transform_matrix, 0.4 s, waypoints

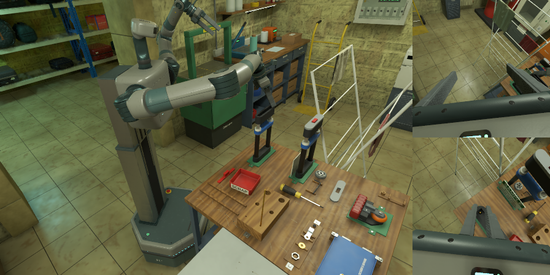R 675 123 1139, 41 12 -90, 27 -96 0, 21. L 301 529 1426, 74 14 -66, 46 -82 34, 128. Base. Camera 630 -1055 1709, -22 80 -56, 97 23 -7
right matrix: 0.870 0.274 0.410 0.675 0.248 -0.962 0.116 0.123 0.426 0.001 -0.905 1.139; gripper: 0.021
left matrix: 0.495 0.462 0.736 0.301 0.555 -0.820 0.142 0.529 0.668 0.338 -0.662 1.426; gripper: 0.128
base: 0.000 0.000 0.000

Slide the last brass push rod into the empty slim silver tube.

right matrix: 0.871 0.270 0.410 0.675 0.245 -0.963 0.114 0.105 0.425 0.002 -0.905 1.185
left matrix: 0.496 0.463 0.735 0.301 0.555 -0.819 0.141 0.529 0.667 0.338 -0.663 1.426
